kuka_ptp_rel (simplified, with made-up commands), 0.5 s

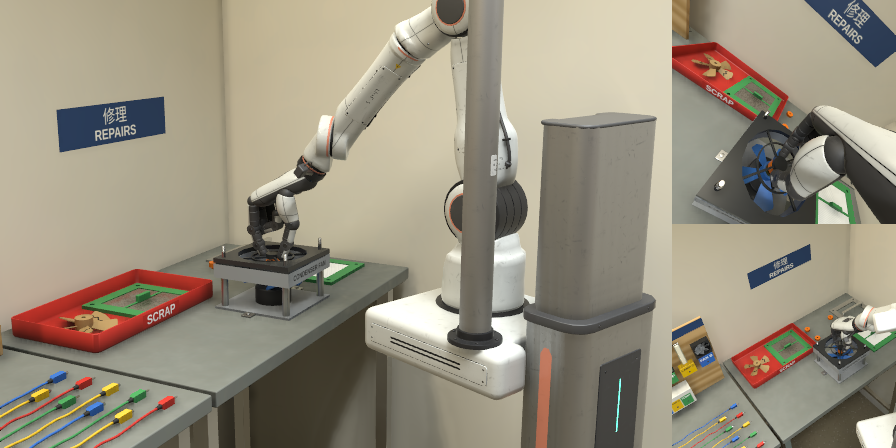R joints -7 2 132 48 15 -68, 555 122 117, 3 2 -100, 92 39 3, 12, tips 22 42 176, 22 88 178, 10 64 89, -15 61 79, -31 60 72. Torso joints 539. Base. Camera -953 1188 605, 75 -62 -23, -64 -77 0

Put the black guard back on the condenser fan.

PTP_REL {A1 -0.07, A2 0.11, A3 0.17, A4 1.02, A5 -0.24, A6 -0.87}
GRIP(14.0)
SET_thumb({thumb_x -1.8, thumb_y -18.0, thumb_z 4.8})
SET_index({index_x -2.1, index_y 16.6, index_z 4.7})
